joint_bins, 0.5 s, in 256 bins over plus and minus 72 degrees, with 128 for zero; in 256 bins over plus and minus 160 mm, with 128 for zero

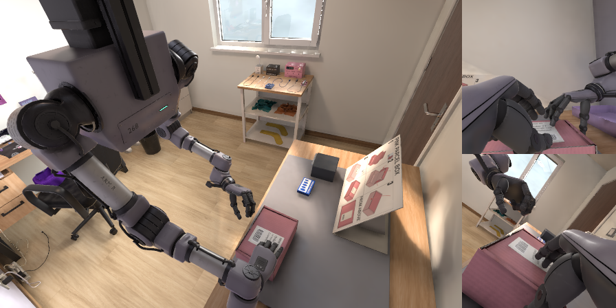R joints 17 -5 67 58 -87 -93, 447 -29 86, -3 44 -90, 1 90 44, 85, tips 15 -12 123, 25 92 128, 5 84 127, -16 103 122, -40 102 103. L joints -33 0 105 117 -29 -85, 330 72 139, 54 -65 -53, -78 -15 -61, 31, tips 15 -24 125, 23 -70 125, 5 -70 125, -11 -40 66, -27 -38 59. Torso joints 710. Base. Camera 584 -371 865, -42 65 -63, 87 48 -8

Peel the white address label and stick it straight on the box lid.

120 127 131 127 133 120 255 128 128 128 129 139 125 128 148 126 128 129 128 128 128 128 112 140 141 150 130 116 160 128 137 128 129 120 128 128 120 128 128 128 128 128 128 128 128 128 128 128
